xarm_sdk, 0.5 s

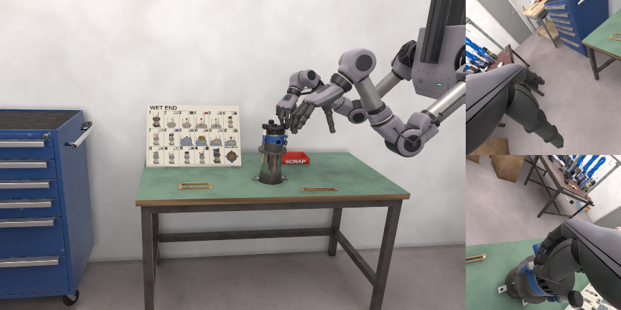R 527 -323 288, 0 -1 -100, 65 76 -1, 22, tips 15 28 125, 22 64 126, 5 65 126, -11 40 65, -27 37 59. L 590 285 412, 0 0 -100, -100 0 0, 96, tips 15 12 123, 26 -105 124, 5 -106 125, -16 -106 122, -40 -102 103. Base. Camera 900 1314 653, -7 -95 -30, -100 6 4
right.set_servo_cartesian([527.3, -322.8, 288.2, -179.4, 0.6, 139.6])
right.set_gripper_position(191)
right.move_thumb(15.4, 28.1, 124.6)
right.move_index(22.0, 64.4, 125.6)
right.move_middle(5.0, 65.0, 125.8)
right.move_ring(-11.3, 40.1, 65.4)
right.move_little(-27.0, 37.4, 59.5)
left.set_servo_cartesian([589.6, 285.0, 412.2, 180.0, 0.0, -90.0])
left.set_gripper_position(850)
left.move_thumb(15.0, 12.0, 123.1)
left.move_index(25.9, -105.5, 124.4)
left.move_middle(5.0, -106.2, 125.3)
left.move_ring(-16.1, -106.3, 121.7)
left.move_little(-39.7, -102.0, 103.2)
base.move(0.0, 0.0, 0.0)

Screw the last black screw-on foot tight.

right.set_servo_cartesian([528.4, -323.1, 288.6, -180.1, 0.3, 134.8])
right.set_gripper_position(38)
right.move_thumb(15.5, 39.0, 121.8)
right.move_index(22.0, 58.6, 123.7)
right.move_middle(5.0, 60.6, 123.8)
right.move_ring(-11.3, 40.1, 62.0)
right.move_little(-27.0, 37.5, 56.0)
left.set_servo_cartesian([589.8, 285.1, 412.4, 180.0, 0.0, -90.0])
left.move_index(25.9, -105.4, 124.4)
base.move(0.0, 0.1, 0.0)
